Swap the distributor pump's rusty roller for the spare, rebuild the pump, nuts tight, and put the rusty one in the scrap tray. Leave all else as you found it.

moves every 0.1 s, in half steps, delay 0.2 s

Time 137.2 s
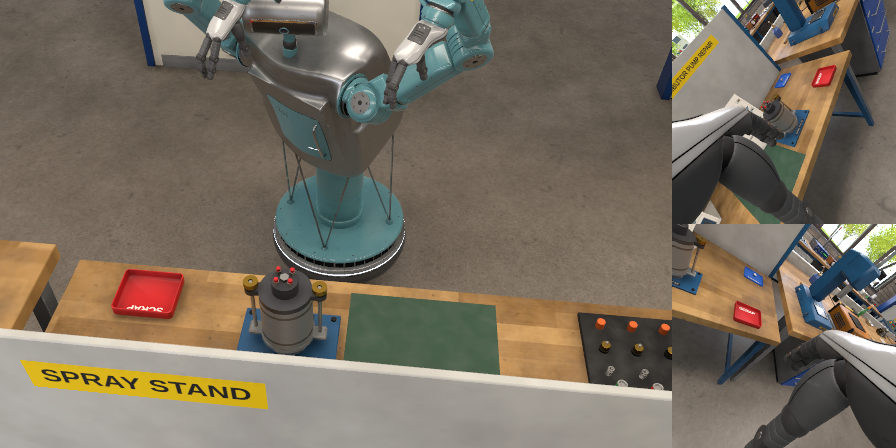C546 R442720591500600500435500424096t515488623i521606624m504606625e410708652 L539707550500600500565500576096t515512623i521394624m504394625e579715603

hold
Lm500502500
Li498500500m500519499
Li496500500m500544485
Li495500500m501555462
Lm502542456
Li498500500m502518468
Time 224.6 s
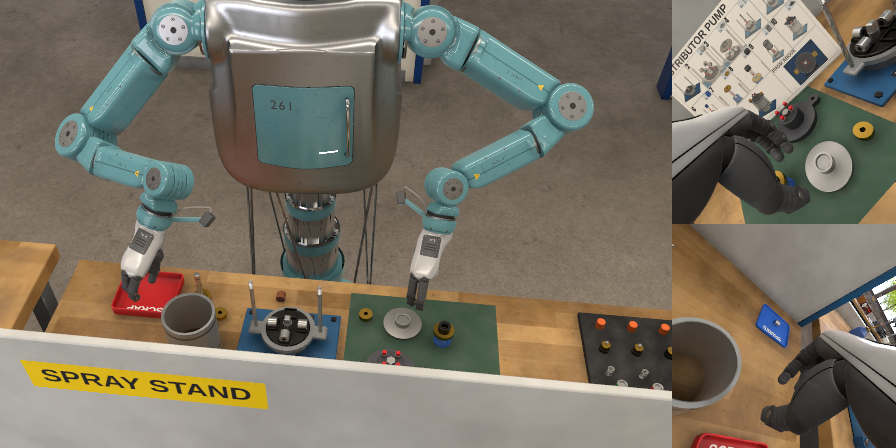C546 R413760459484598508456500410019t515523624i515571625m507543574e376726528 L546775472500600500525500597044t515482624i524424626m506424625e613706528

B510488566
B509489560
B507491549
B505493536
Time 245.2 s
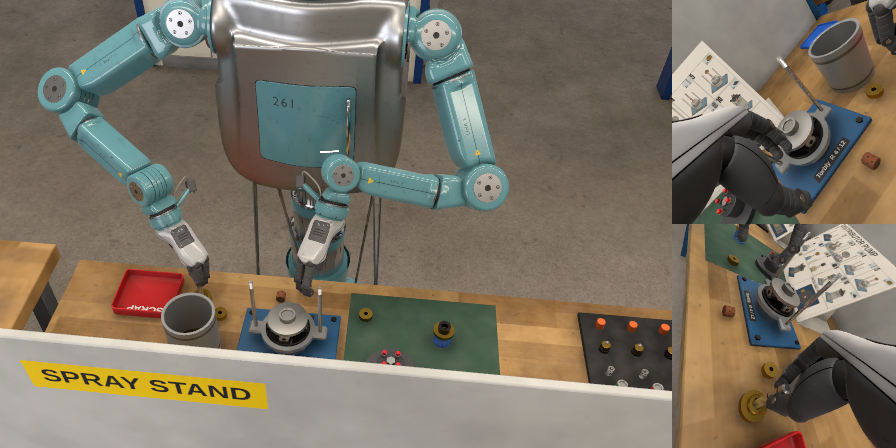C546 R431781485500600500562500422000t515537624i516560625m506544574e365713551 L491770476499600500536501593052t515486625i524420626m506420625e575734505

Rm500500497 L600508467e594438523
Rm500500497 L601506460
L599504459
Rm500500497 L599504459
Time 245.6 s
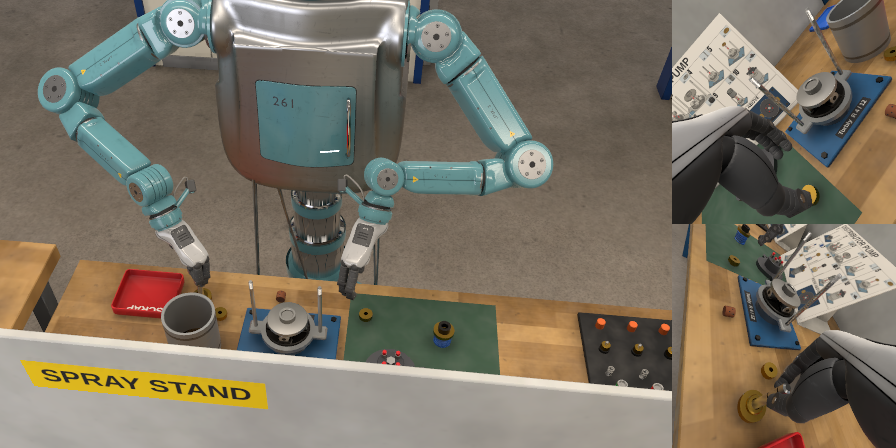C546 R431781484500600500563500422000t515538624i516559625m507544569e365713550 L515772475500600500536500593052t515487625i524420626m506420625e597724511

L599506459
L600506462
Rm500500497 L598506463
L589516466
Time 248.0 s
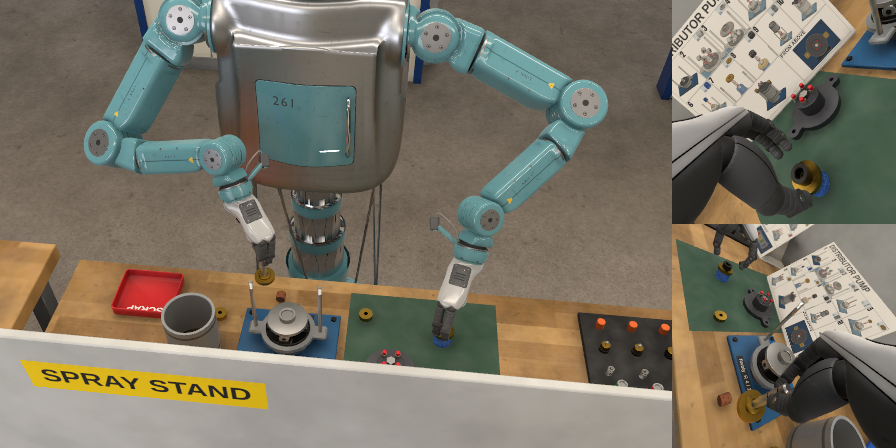C546 R466763483500600500551500414000t515538624i516559625m507545563e388732532 L557780458500600500536500593052t515487625i524420626m506420625e617701522

R531464412498510499500
R520474417498510499500
R516490428498508499500
R511508457
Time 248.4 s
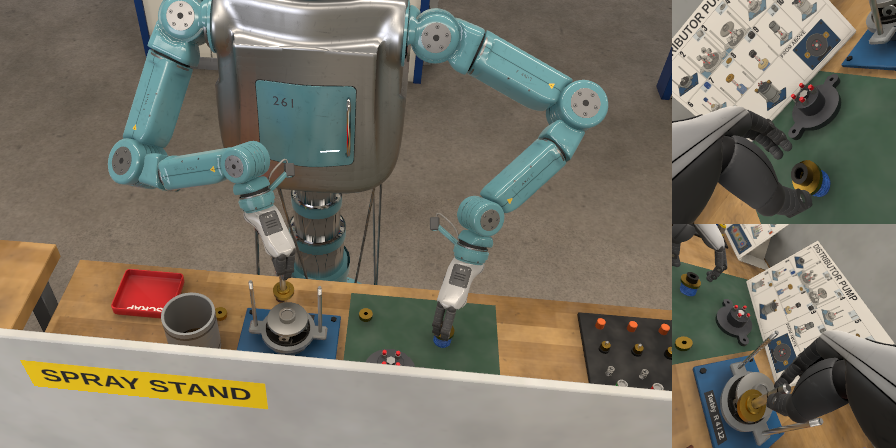C546 R477754465500600500543500410000t515538624i516559625m507545563e403732518 L557780458500600500536500593052t515487625i524420626m506420625e617701522

R504518485
R498516499
hold
R500500500500502500500
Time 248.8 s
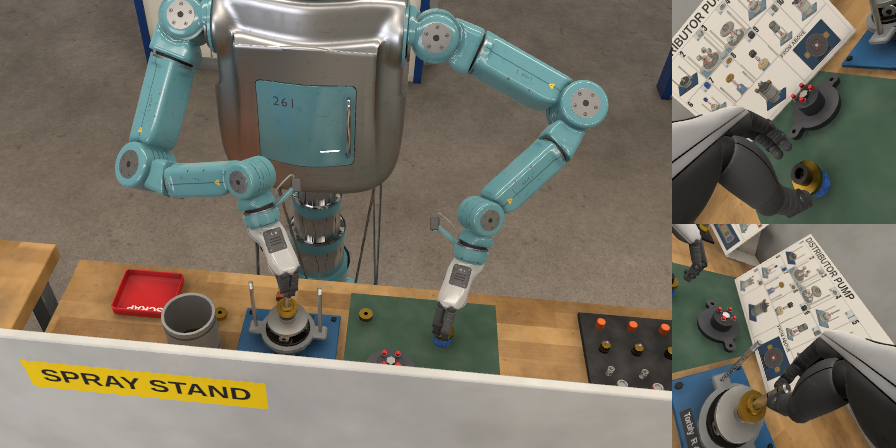C546 R479756457500600500541500409000t515538624i516559625m507545563e408731513 L557781458500600500536500593052t515487625i524420626m506420625e617701522

hold
hold
hold
R500500500
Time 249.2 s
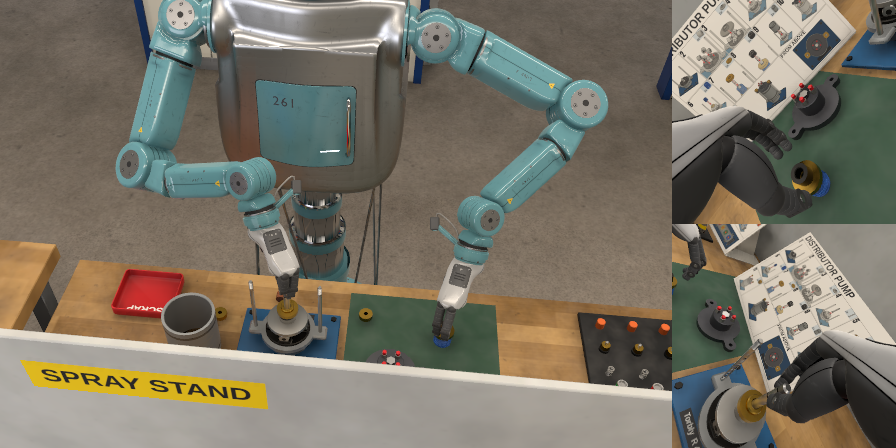C546 R479757457500600500540500408000t515538624i516559625m507545563e408731514 L557780458500600500536500593052t515487625i524420626m506420625e617701522

R500502500
R500506500
R500506500
R500506500
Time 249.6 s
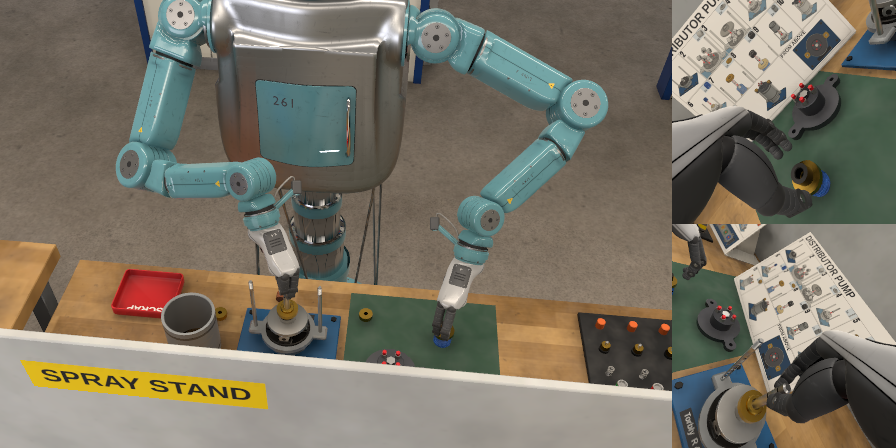C546 R479757457500600500540500408000t515538624i516559625m507545563e408731514 L557780458500600500536500593052t515487625i524420626m506420625e617701522

R500508500
R500508500
R500506500e496498499
R499504502t502510497e494496498
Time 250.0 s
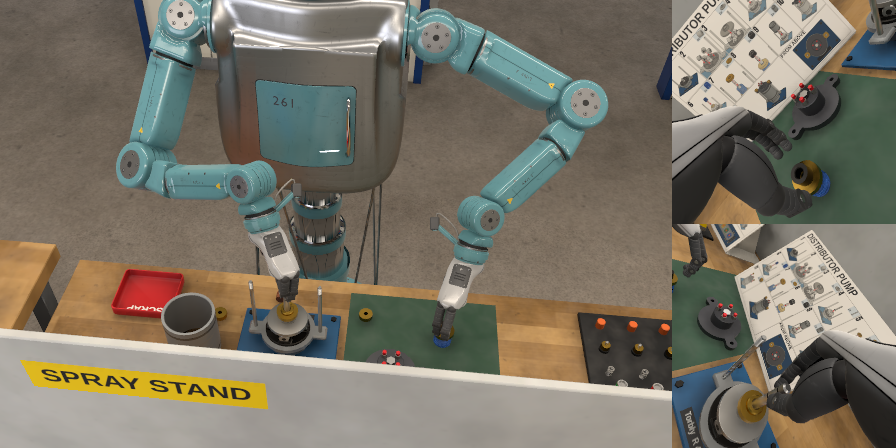C546 R479759457500600500540500408000t515538624i516559625m507545563e408732515 L557780458500600500536500593052t515487625i524420626m506420625e617701522

hold
hold
hold
Re509510507
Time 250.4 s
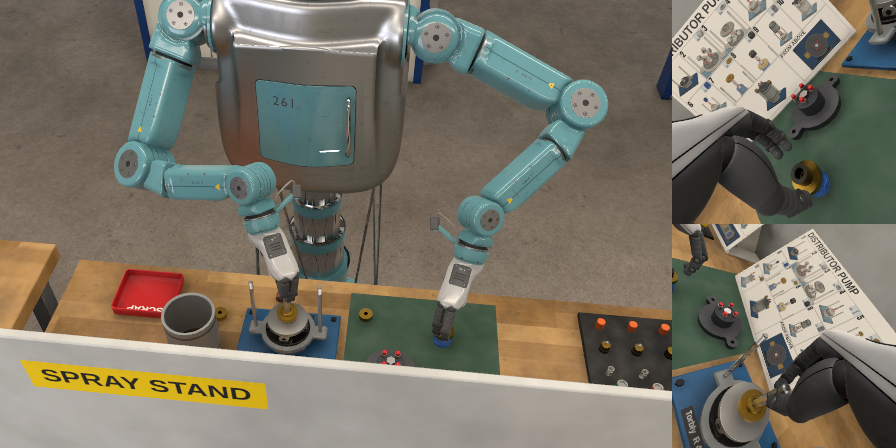C546 R479759458500600500540500408000t516538624i516559625m507545563e407731514 L557780458500600500536500593052t515487625i524420626m506420625e617701522

Re527528521
R502500501e541538532
Re548538536
Re547532535
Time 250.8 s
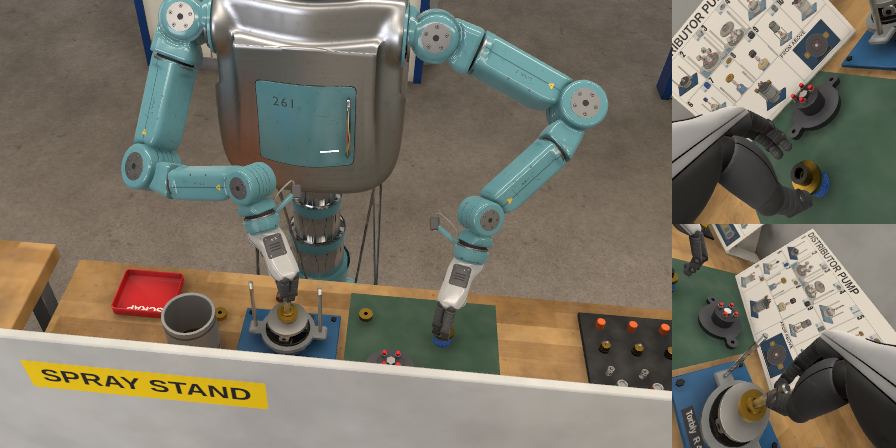C546 R479760458501600500540500408000t516537624i516559625m507545563e410734517 L557781458500600500536500593052t515487625i524420626m506420625e617701522

hold
hold
hold
R498500499t501508498i501492498 L500514500
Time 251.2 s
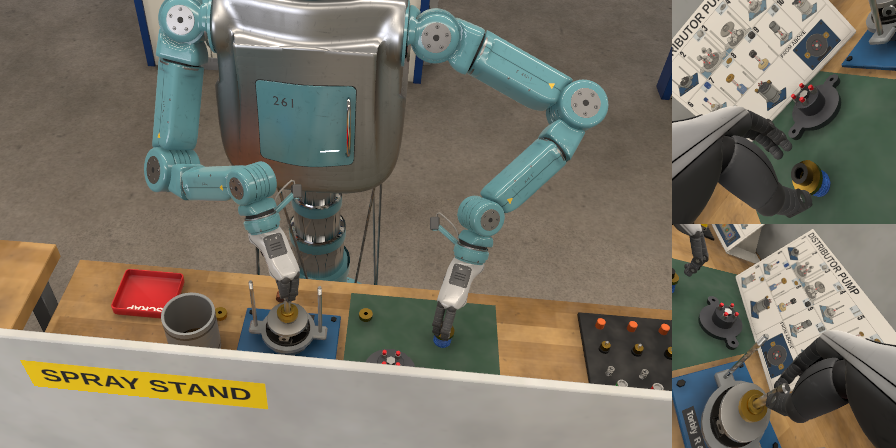C546 R479760458500600500540500408000t516537624i516559625m507545563e418740523 L557780458500600500536500593052t515487625i524420626m506420625e617701522

Rt500502499i500498499 L500530500503498500500
R498502499t500499500i500501500 L499544502
Rt500499500i500501500e494496495 L500550500500500500500t500496500i500503500m500503500
Rt500498500i500502500 L500542500t500494500i500505500m500505500e489520494
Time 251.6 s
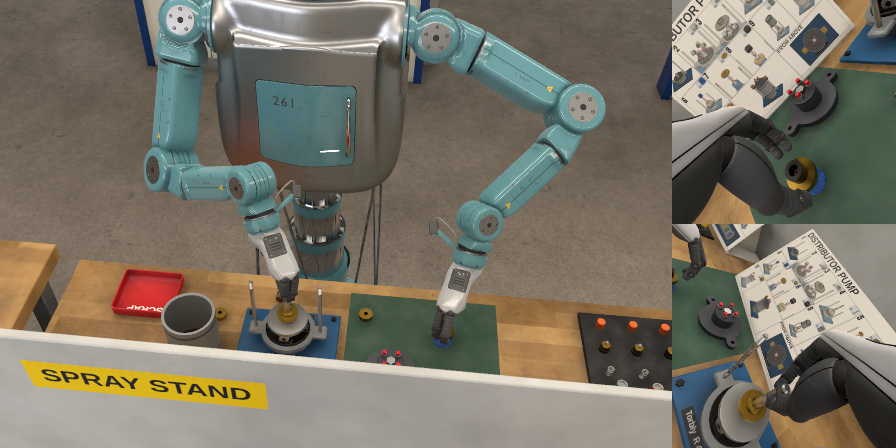C546 R479759458500600500540500408000t516537624i516559625m507545563e418740523 L557784458500600500536499593052t515487625i524420626m506420625e616703522

R500498500t500498500i500503500 L499530502t500494500i500505500m500505500
R500486500t500491500i500507500m500500502 L500516500t500495500i500505500m500505500
R500474500m500498504e492486481 Lt500496500i500506500m500505500
R500460503t499494500i499503500m500498507e484474469 Lt500496500i500506500m500505500
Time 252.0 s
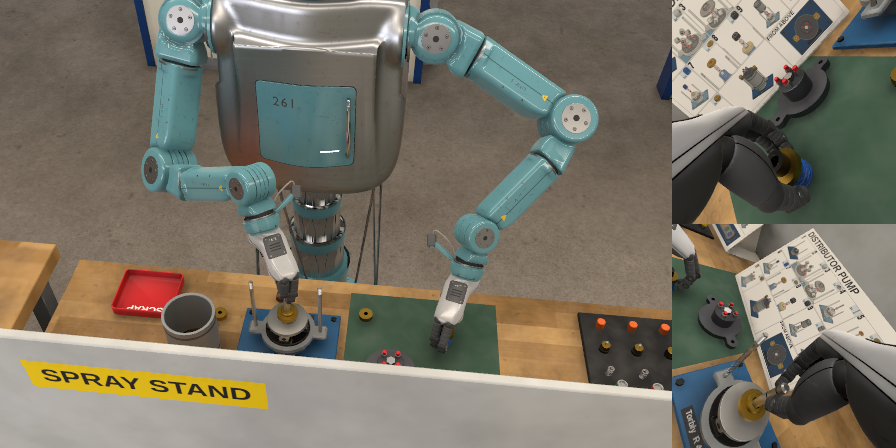C546 R479759458500600500540500408004t516534624i516562625m507545563e417740522 L557793458500600501536499593042t515481625i524425626m506425625e614707521

R497454510501502498500m500499507e478474473 Lt500496500i500506500m500505500
R487468538508510481500m499500506e469500514 Lt500495500i500506500m500505500
R475492570515518461500t500499500m499501504 Lt500500499i500501500m500505500
R465512589517524450500m500500502 Lt500495499i500503499m500502499
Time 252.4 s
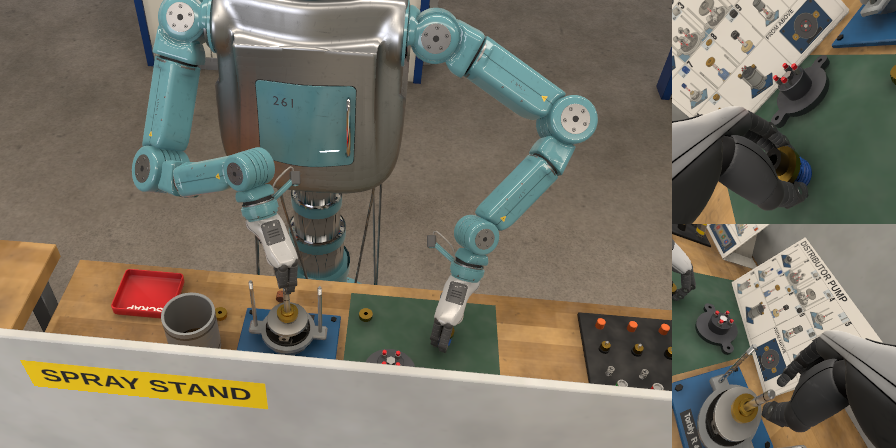C546 R478751459503600501539500408013t515527624i515567625m507543570e414736517 L557793458500600500536499593032t515478625i524431626m506430626e614707521

R456522588516526444500m500501502 Lt501486497i499507498m500505498
R442526564516528438500 Lt502478494i499510497m500508496
R425528533513530436500 Lt502478494i499510497
R413526494507528437500 Lt502478494i498512497m500510496
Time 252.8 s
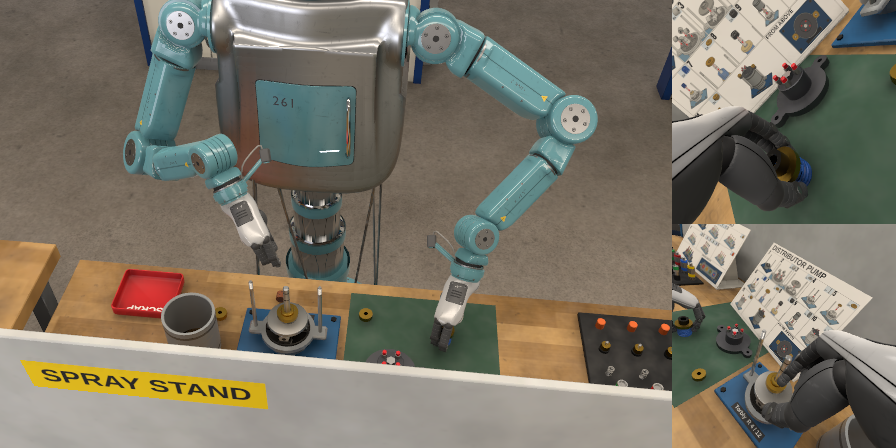C546 R472753477541591509521500402014t515526624i515567625m506543574e403743539 L557793458500600500536499593030t515477624i524432625m506432625e614708521

R405522465505526440500 Li498512497
R403520448502526443500e468478544
R405520443498526445500e489492524
R407520444497526446500e513508510
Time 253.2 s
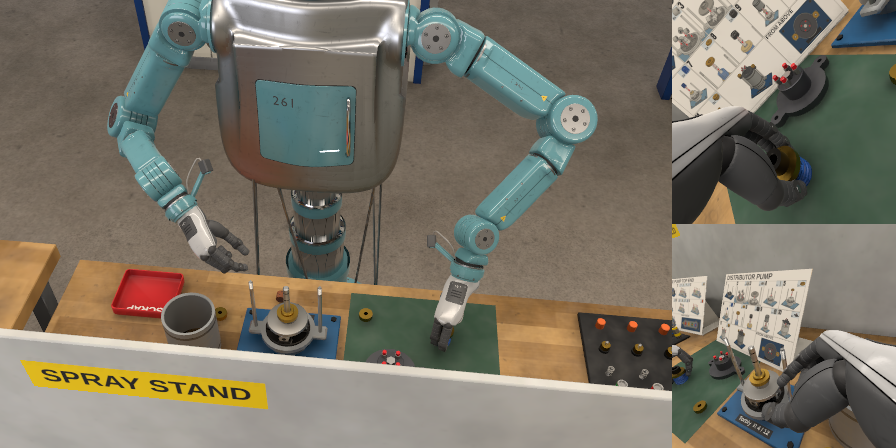C546 R457757476574567503504500400014t515526624i515567625m506544574e390740564 L557793458500600500536499593029t515476624i524432625m507432625e614708521

R408518445494526447500e540526498
R417518450493524451500
R430516457491522457500
R451510469492516468500
